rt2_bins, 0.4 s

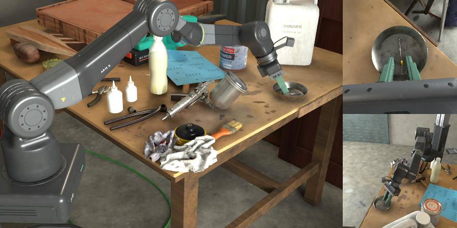R 803 412 30, 52 0 -86, 2 -100 0, 24. Camera 446 -974 718, -2 87 -50, 100 2 0

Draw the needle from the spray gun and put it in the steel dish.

0 113 128 183 128 128 128 199
